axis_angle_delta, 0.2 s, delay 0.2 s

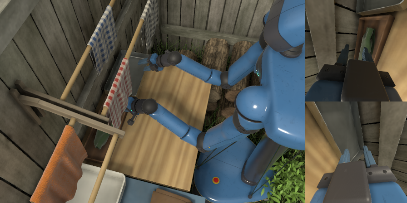R 687 -101 140, 82 7 -56, 56 4 83, 44. L 686 189 140, 83 -5 -56, -56 -3 -83, 43. Base. Camera 155 811 1423, 25 -47 -85, -91 -41 -5

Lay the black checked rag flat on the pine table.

right position: -0.7 -3.6 0.9; rotation: 0.06 -0.99 0.15 15.1; gripper: 4.7
left position: -1.0 -6.0 0.9; rotation: -0.16 -0.95 -0.27 15.9; gripper: 4.6
base: 0.0 0.0 0.0
